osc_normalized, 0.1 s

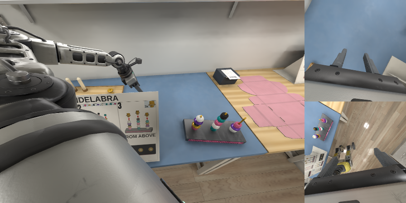R 346 -312 523, 0 0 -100, 0 -100 0, 110. L 394 449 97, 38 -18 -91, -43 -90 0, 52. Base. Head 44 48. Camera 97 55 515, 48 47 -74, 70 -72 0

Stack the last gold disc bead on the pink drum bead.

[0.000, 0.000, 0.000, 0.000, 0.000, 0.000, -1.00, -0.064, 0.135, -0.023, -0.001, -0.001, 0.111, 0.06, 0.000, 0.000, 0.000, 0.000, 0.000]
